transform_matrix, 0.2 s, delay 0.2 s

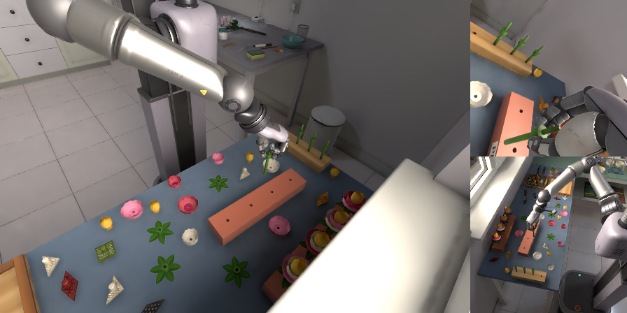R 484 -68 158, 0 1 -100, 54 84 1, 10, tips 13 27 105, 20 50 105, 5 50 106, -8 34 53. Base. Camera 723 -423 549, -51 50 -70, 66 75 6
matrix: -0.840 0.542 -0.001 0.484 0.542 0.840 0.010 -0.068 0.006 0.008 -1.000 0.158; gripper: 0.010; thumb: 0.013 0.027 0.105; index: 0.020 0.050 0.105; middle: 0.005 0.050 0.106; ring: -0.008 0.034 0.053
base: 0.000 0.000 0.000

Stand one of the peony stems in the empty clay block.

matrix: -0.756 0.655 0.002 0.515 0.655 0.756 0.002 -0.141 -0.001 0.003 -1.000 0.146; gripper: 0.000; thumb: 0.013 0.030 0.104; index: 0.020 0.048 0.105; middle: 0.005 0.048 0.105; ring: -0.008 0.034 0.054
